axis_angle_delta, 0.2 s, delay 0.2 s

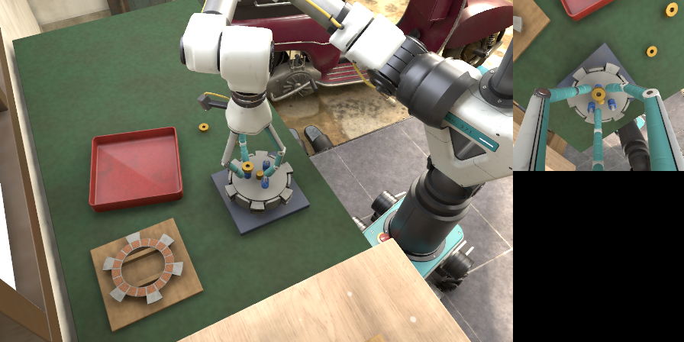R 483 -268 99, 0 0 -100, -99 -11 0, 43, tips 0 -22 200, 19 11 200, -35 19 203. Camera 809 128 787, -39 -44 -81, -77 64 2

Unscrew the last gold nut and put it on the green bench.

position: 0.1 -0.3 0.2; rotation: 0.15 0.00 0.99 0.5; gripper: 2.7; thumb: 0.0 0.5 0.0; index: -0.5 -0.3 0.0; middle: 1.8 -0.9 -0.3
